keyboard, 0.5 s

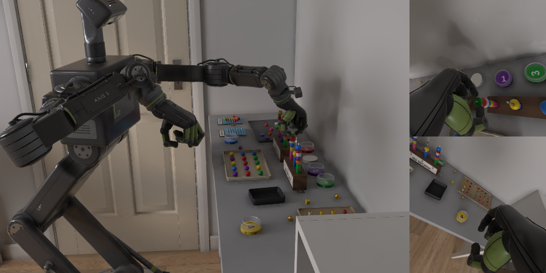R -72 421 1094, 1 100 1, 100 0 -9, 13, tips 17 27 106, 18 67 107, 7 44 74, -10 40 66, -21 39 60. L 277 526 1452, -13 99 -7, -84 -15 -51, 10, tips 18 -28 107, 18 -63 108, 7 -44 71, -10 -40 64, -21 -39 58. Base. Camera 660, -1 34 94, 100 4 0

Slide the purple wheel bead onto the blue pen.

L> r12 middle -1 0 2 ring 0 0 2 little 0 0 2
